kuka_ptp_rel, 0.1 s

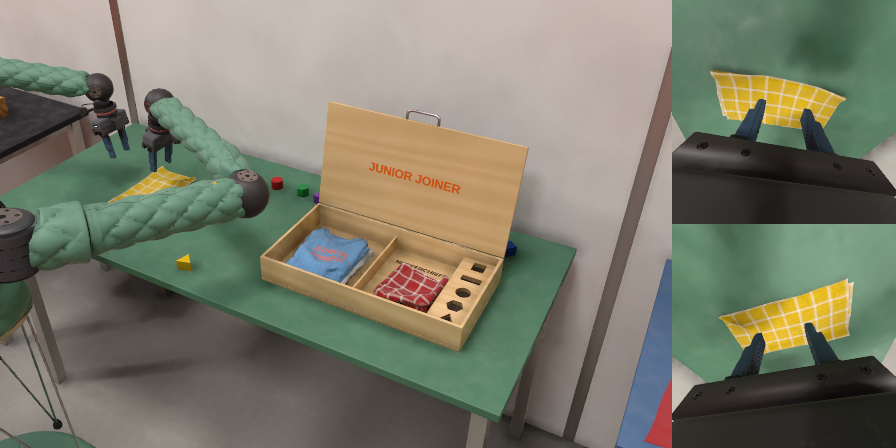R joints 83 29 -80 101 88 -88 -21, 761 20 142, -1 17 -99, -100 -4 0, 56. L joints 105 48 -109 108 102 -71 -31, 755 193 141, 1 -17 -99, 100 4 0, 50. Torso joints 601. Base. Camera -533 -1412 1172, 70 43 -56, 52 -85 0

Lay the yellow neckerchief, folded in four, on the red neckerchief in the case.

R: PTP_REL {A1 -0.09, A2 -0.12, A3 -0.06, A4 -0.12, A5 -0.11, A6 0.06, A7 0.02}
R: GRIP(53.1)
L: PTP_REL {A1 -0.19, A2 -0.13, A3 -0.01, A4 -0.08, A5 -0.13, A6 0.13, A7 0.02}
L: GRIP(53.9)
